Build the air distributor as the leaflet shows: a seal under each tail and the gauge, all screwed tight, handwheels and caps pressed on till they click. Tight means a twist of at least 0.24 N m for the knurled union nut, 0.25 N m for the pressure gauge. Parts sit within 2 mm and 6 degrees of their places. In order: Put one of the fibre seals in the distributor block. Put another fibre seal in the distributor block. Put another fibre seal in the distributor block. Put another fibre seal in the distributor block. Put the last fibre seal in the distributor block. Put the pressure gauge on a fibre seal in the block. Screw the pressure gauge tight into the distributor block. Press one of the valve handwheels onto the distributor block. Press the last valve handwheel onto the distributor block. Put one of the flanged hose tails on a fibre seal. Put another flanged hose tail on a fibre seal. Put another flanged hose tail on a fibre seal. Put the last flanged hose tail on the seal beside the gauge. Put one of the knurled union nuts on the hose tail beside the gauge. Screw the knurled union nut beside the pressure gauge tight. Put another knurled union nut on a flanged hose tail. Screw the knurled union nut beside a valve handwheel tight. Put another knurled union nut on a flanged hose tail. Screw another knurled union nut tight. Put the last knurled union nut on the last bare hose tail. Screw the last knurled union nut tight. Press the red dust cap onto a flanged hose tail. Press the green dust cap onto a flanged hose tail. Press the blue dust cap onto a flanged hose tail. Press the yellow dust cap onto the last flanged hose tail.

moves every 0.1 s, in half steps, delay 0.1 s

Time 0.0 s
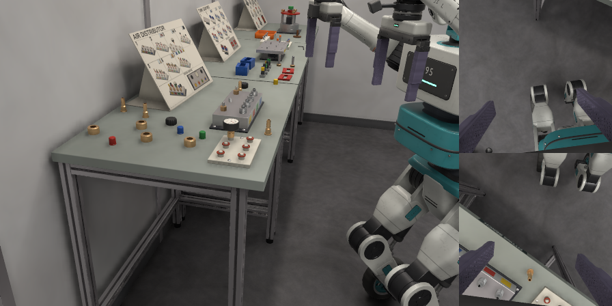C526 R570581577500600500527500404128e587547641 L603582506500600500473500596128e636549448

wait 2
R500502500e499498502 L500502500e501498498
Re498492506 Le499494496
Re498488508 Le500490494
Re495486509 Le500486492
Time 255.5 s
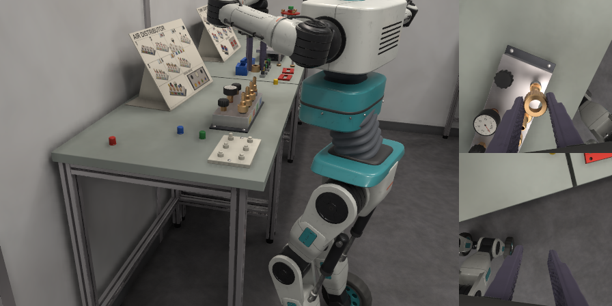C526 R593599674500600500563500578040e665554669 L525602630500600499596501528035e495542562

L500526500
L500530500
L500528500
L500532500
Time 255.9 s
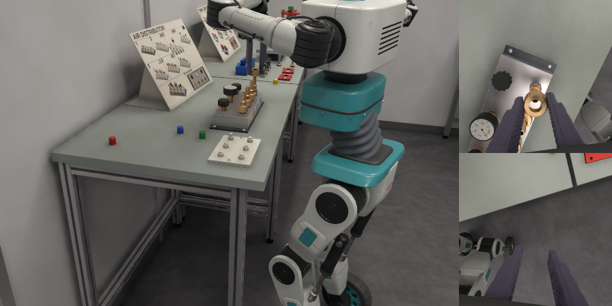C526 R593599674500600500563500578040e665554669 L525606630500600499596501528035e495544562

L500536500
L501532498
L500524500
L500520500
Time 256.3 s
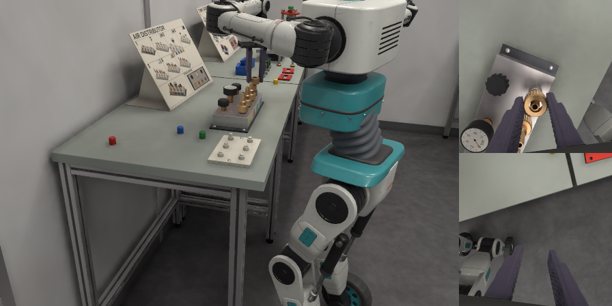C526 R593599674500600500563500578040e665554669 L525614630500600499596501528035e494548562

L500520500
L500520500
L500520500
L500520500
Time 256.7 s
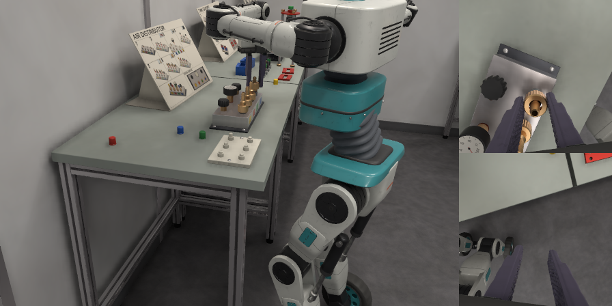C526 R593599674500600500563500578040e665554669 L525618630500600499596501528035e494551562

L500518500500506500500
L500510500500542500500e499500498
L500502500500582500500e499496498
L500502500500600500500
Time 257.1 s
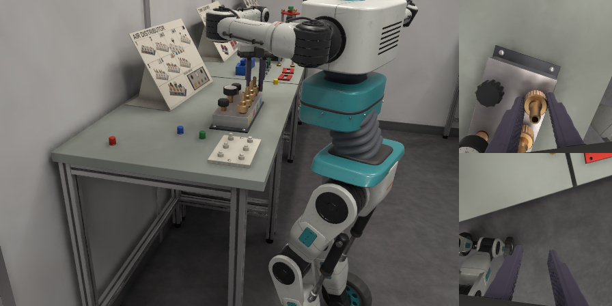C526 R593598674500600500563500578040e665554669 L525622630500600499599500515035e494553562

L500502500500602500500
L500502500500602500500e500498500
L500502500500602500500
L500502500500602500500
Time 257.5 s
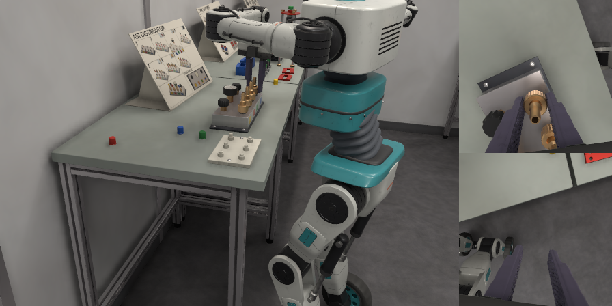C526 R593599674500600500563500578040e665554669 L525622630499600500582500443035e494553562

L500502500500600500500
L500502500500600500500e498502499
L500502500500602500500
L500502500500602500500
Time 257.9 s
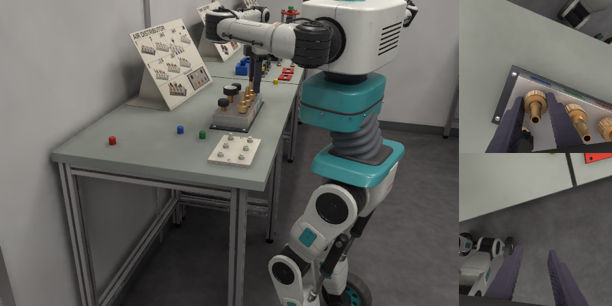C526 R593598674500600500563500578040e665554669 L525622630499600500519501402035e494553562

Re500504500 L500502500500602500500e500500500
L500502500500602500500
L500502500500602500500
L500502500500602500500
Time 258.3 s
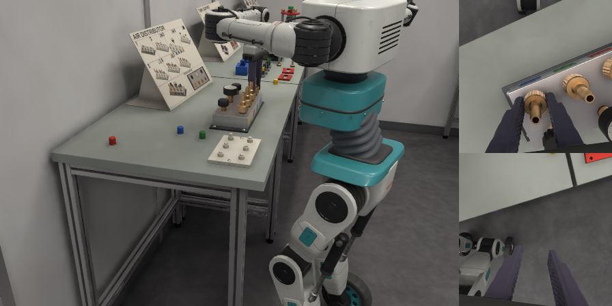C526 R593599674500600500563500578040e665554669 L525622630500600501445501417035e493553562

Re500502500 L500502500500602500500e501498502
L500502500500602500500
L500502500500594500500
L500502500500558500500
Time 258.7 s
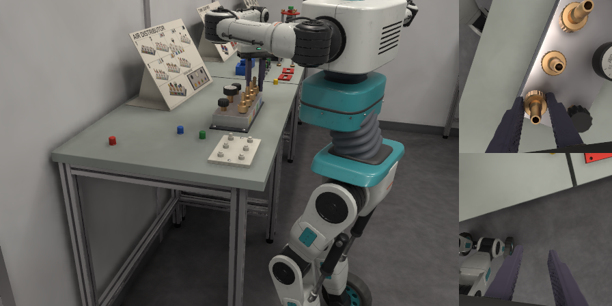C526 R593599674500600500563500578040e665554669 L525622630500600501402501479035e493554561

L500502500500520500500
hold
hold
L500502500500500500514
L500502500500500500512
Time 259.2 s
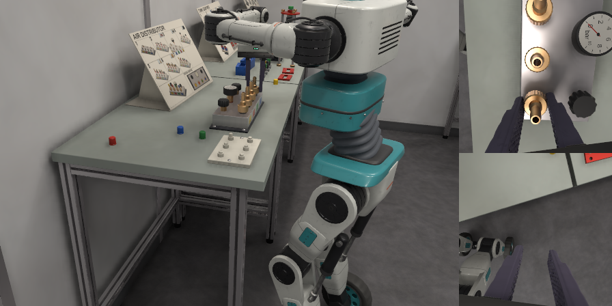C526 R593599674500600500563500578040e665554669 L525622630501600501400501506035e493554562

hold
hold
hold
L500500500
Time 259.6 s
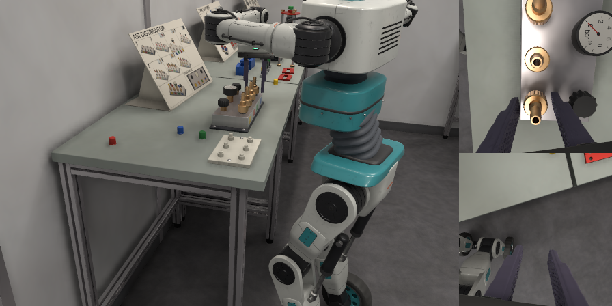C526 R593599674500600500563500578040e665554669 L525622630501600501400501506047e493554562

L500500500500474500500
L500500500500430500500e499496502
L500500500500400500500
Re500502500 L500500500500392500500e501494502
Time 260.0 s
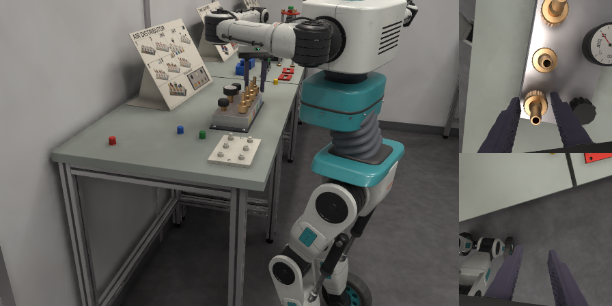C526 R593599674500600500563500578040e665554669 L525622630501600501402501481047e493554562

L500500500500390500500
L499498502500390500500
L500500500500390500500e501500502
L500500500500390500500
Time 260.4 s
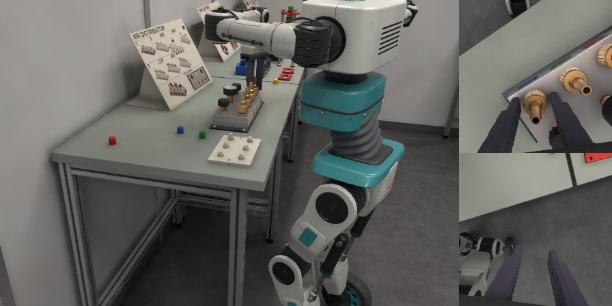C526 R593599674500600500563500578040e665554669 L525622631500600501448501415047e493554562

L500500500500390500500e502494501
L500500500500390500500
L500500500500392500500
L500500500500392500500e503498503
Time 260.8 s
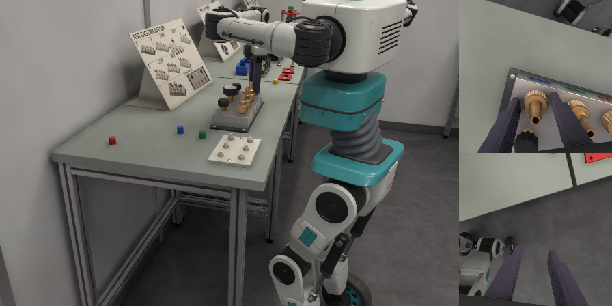C526 R593599674500600500563500578040e665554669 L525622630499600501529501404047e494553562

L500500500500390500500
L500500500500390500500
L500500500500390500500e500498500
L501500498500390500500
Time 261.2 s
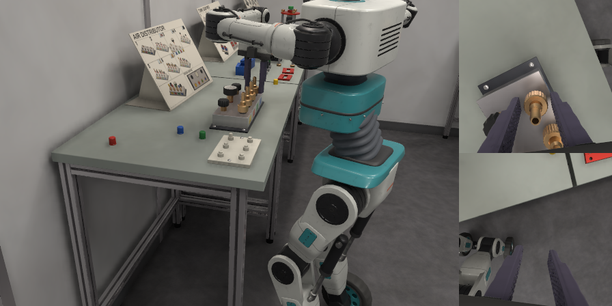C526 R593599674500600500563500578040e664555669 L525622631499600500590501456047e494553562

Re502498499 L500500500500392500500e500494500
L500502500501392498500
L500500500500390500500
L500500500500390500500e500498500
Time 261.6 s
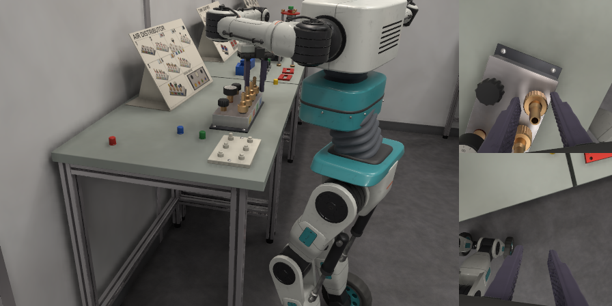C526 R593599674500600500563500578040e665554669 L525622630500600500593500537047e494553562

Re498504501 L500500500500390500500
L500500500500390500500e500496500
L500500500500390500500
L500498500500392500500e499494498
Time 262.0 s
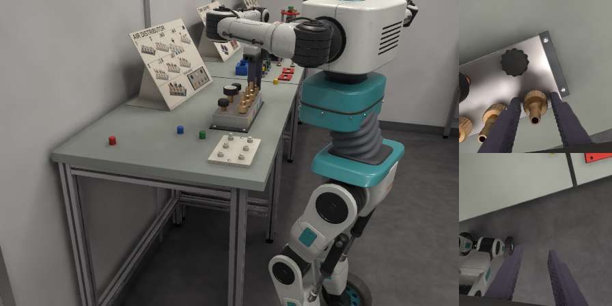C526 R593599674500600500563500578040e665554669 L525623630500600499534501594047e494552562

L500500500500392500500
L499500502500390500500e499496498
L502500501502414501500
L500500500502460501500
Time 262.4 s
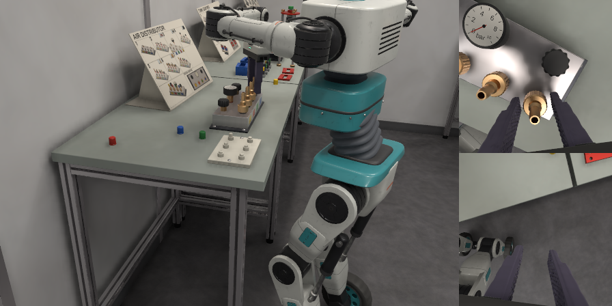C526 R593599674500600500563500578040e665554669 L525622630500600499454501589047e494552562

hold
L500500500
L500500500500500500475
hold
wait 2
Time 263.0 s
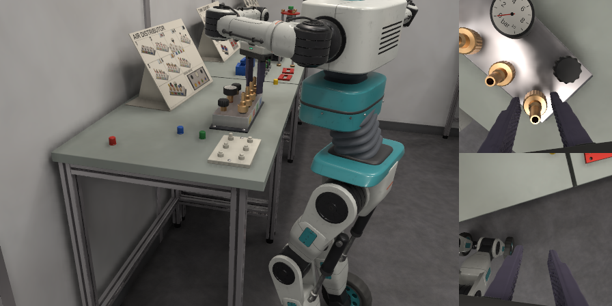C526 R593599674500600500563500578040e665554669 L525622630500600500438500579047e494551562

hold
L500500500
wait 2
L500500500500524500500
L500500500500564500500
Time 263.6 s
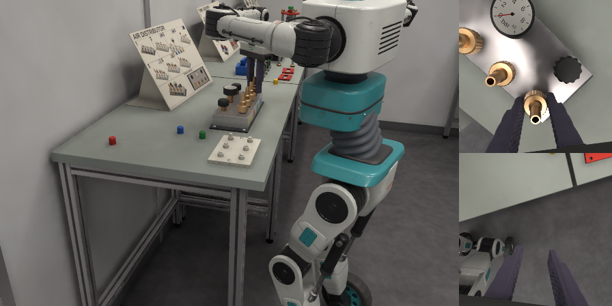C526 R593599674500600500563500578040e665554669 L525622630500600500439500579035e494551562

L500500500500592500500e500502500
L500500500498602499500
L500500500500602500500
L500500500500602500500e500500500
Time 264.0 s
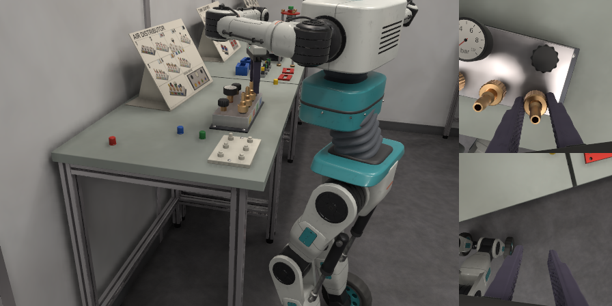C526 R593599674500600500563500578040e665554669 L525622630500600500495500600035e494552562

L500500500500602500500
L500500500500602500500
Re500502500 L500500500500602500500e501498502
L500500500500602500500
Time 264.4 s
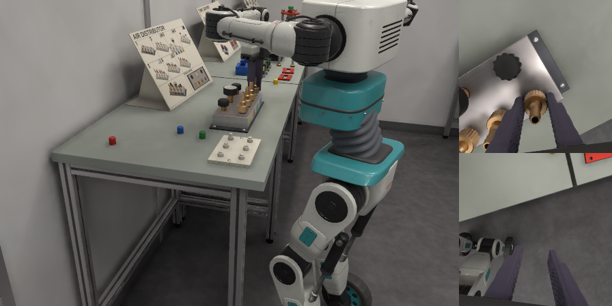C526 R593599674500600500563500578040e665554668 L525622630500600500566500575035e494553562

L500500500500602500500
L500500500500602500500
L499500502500602500500
L499500502500602500500e502496501
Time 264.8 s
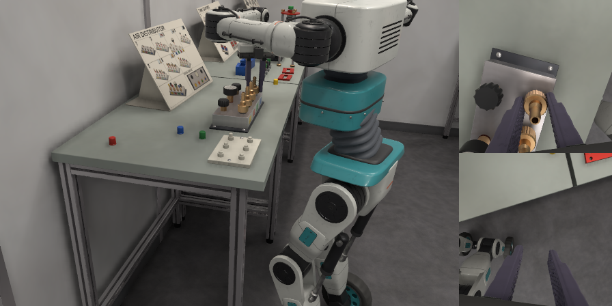C526 R593599674500600500563500578040e665554669 L525622630500600500600500507035e494553562

L499500502500602500500
L500500500500602500500
L500500500500602500500
L500500500500602500500e500494500
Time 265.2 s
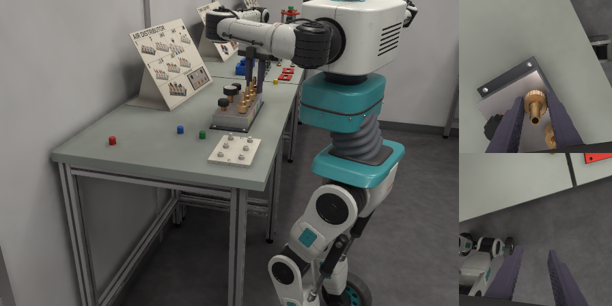C526 R593598674500600500563500578040e664555669 L525622630500600500576500435035e494553562

L500500500500602500500
L502500501500602500500
L502500501500602500500
L502500501500602500500
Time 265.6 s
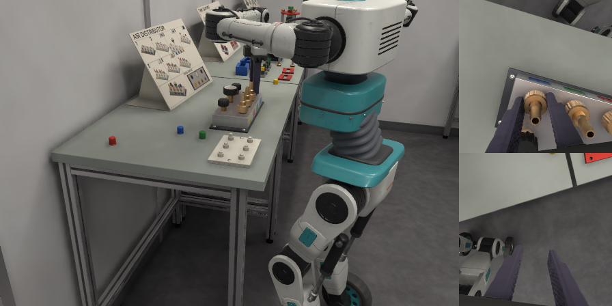C526 R593599674500600500563500578040e665554669 L525623630500600500509500400035e494553562

L502500501500602500500e499500498
L500500500500602500500
L500500500500602500500
L500500500500602500500e502498501
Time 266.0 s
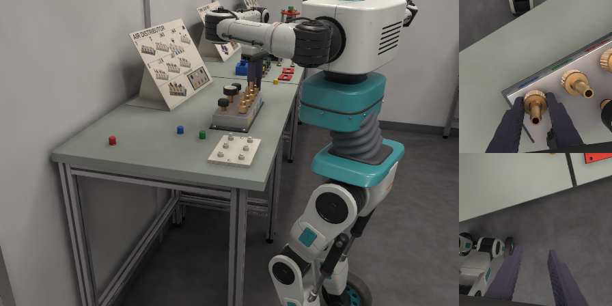C526 R593599674500600500563500578040e665554669 L525623630500600501436500423035e493554562

L500500500500602500500
L500500500500602500500
L500500500500580500500
L500500500500538500500
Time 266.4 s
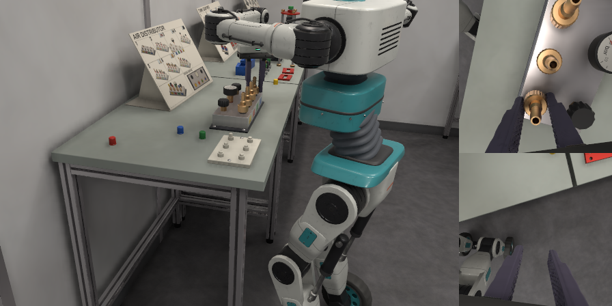C526 R593599674500600500563500578040e665555669 L525623630500600501400500497035e493555562

hold
hold
L500500500500500500515
L500500500500500500512
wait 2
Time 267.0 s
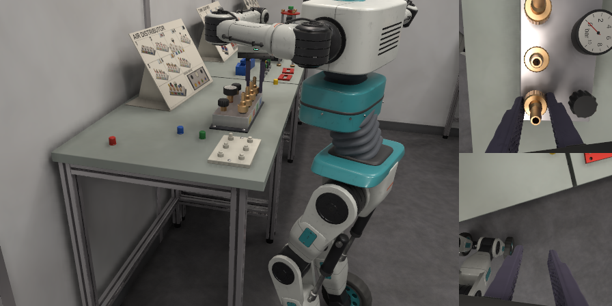C526 R593599674500600500563500578040e665554669 L525623630500600501400500507035e493555562

hold
hold
L500500500500492500500
L500500500500454500500e500494500
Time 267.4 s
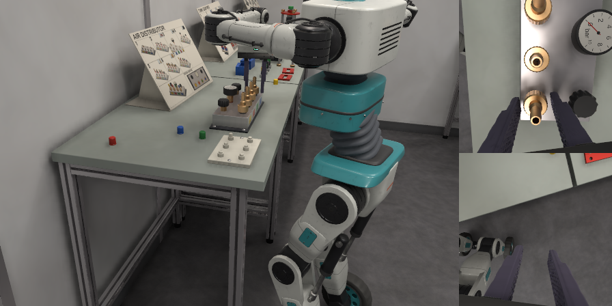C526 R593599674500600500563500578040e665554669 L525623630500600501400500507047e493555562

L500500500500412500500
L500500500500394500500
L500500500500392500500e499498502
L500500500500390500500
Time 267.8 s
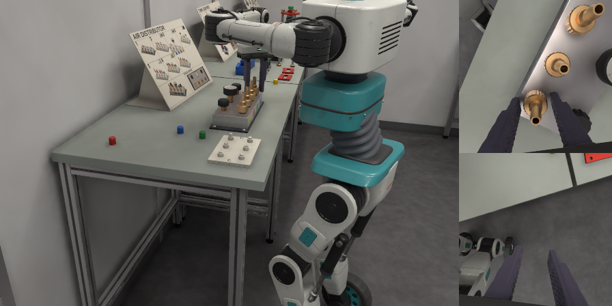C526 R593599674500600500563500578040e665554669 L525623630500600501412500453047e493554562

Re500502500 L500500500500390500500e500494500
L500500500500390500500
L500498500500390500500
L500500500500390500500e500500500
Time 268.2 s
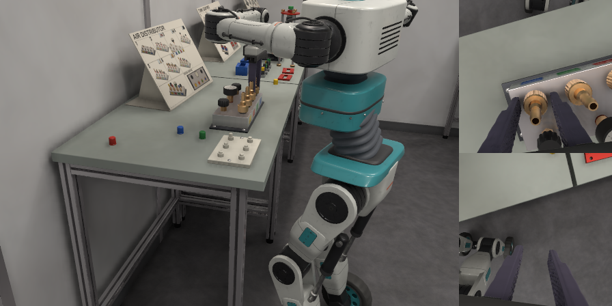C526 R593599674500600500563500578040e665554669 L525623630500600501486501401047e494554562

L500500500500390500500
L500500500500390500500e502494501
L500502500500390500500
L500500500500392500500
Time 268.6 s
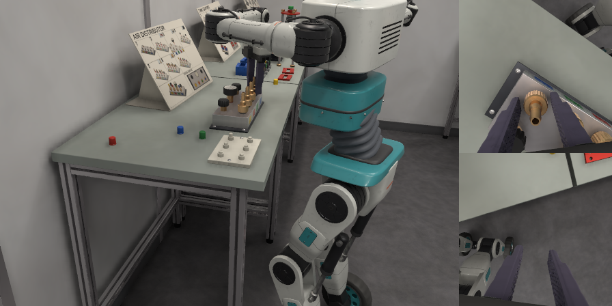C526 R593599674500600500563500578040e665554669 L525623630500600500556501417047e494553562

L500500500500392500500e501500502
L500500500500390500500
L500500500500390500500e502494501
L501500498500390500500
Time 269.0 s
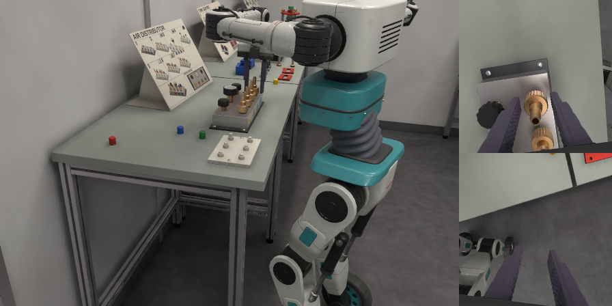C526 R593598674500600500563500578040e665553669 L525623630499600500599501485047e494553562

L500500500500390500500
L500500500500390500500e500500500
Re500502500 L500500500500390500500
L500500500500390500500e500498500
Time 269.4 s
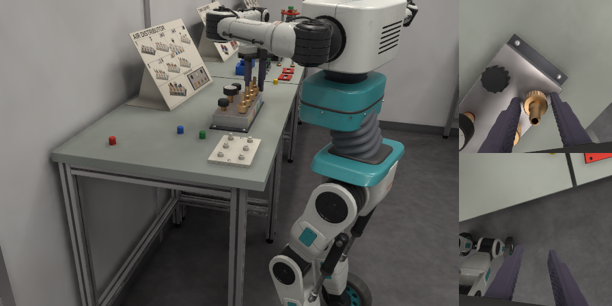C526 R593598674500600500563500578040e665554669 L525623630499600499577501564047e494553562

L502500501501390498500
L500498500500392500500e499494498
L500500500500392500500
L499500502500390500500e499496498
